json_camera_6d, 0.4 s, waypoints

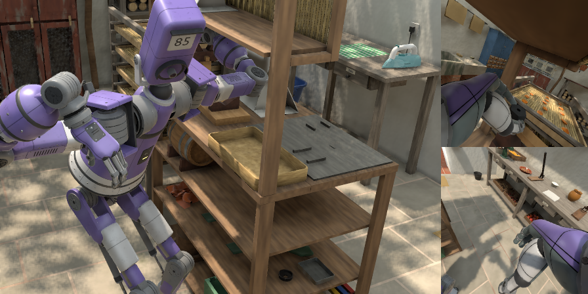R -275 55 1225, -9 75 65, 84 41 -35, 80, tips 15 -1 124, 21 95 125, 4 94 125, -12 95 122. L -115 -500 2267, 4 2 100, 95 30 -4, 19, tips 15 -23 124, 15 -71 125, 6 -44 74, -10 -40 66. Base. Camera 864, 5 -90 -44
{"right": {"position": [-0.275, 0.055, 1.225], "rotation": [0.534, -0.516, 0.670, 0.840, 0.411, -0.353], "gripper": 0.080, "thumb": [0.015, -0.001, 0.124], "index": [0.021, 0.095, 0.125], "middle": [0.004, 0.094, 0.125], "ring": [-0.012, 0.095, 0.122]}, "left": {"position": [-0.115, -0.500, 2.267], "rotation": [0.302, -0.953, 0.004, 0.953, 0.301, -0.038], "gripper": 0.019, "thumb": [0.015, -0.023, 0.124], "index": [0.015, -0.071, 0.125], "middle": [0.006, -0.044, 0.074], "ring": [-0.010, -0.040, 0.066]}, "base": [0.000, 0.000, 0.000]}

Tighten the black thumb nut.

{"right": {"position": [-0.275, 0.055, 1.225], "rotation": [0.534, -0.516, 0.670, 0.840, 0.413, -0.352], "gripper": 0.080, "thumb": [0.015, -0.001, 0.125], "index": [0.021, 0.095, 0.126], "middle": [0.004, 0.094, 0.125], "ring": [-0.012, 0.095, 0.122]}, "left": {"position": [-0.114, -0.500, 2.268], "rotation": [0.313, -0.950, -0.002, 0.948, 0.313, -0.061], "gripper": 0.001, "thumb": [0.017, -0.048, 0.117], "index": [0.018, -0.048, 0.118], "middle": [0.006, -0.044, 0.071], "ring": [-0.010, -0.040, 0.063]}, "base": [0.000, 0.000, 0.000]}
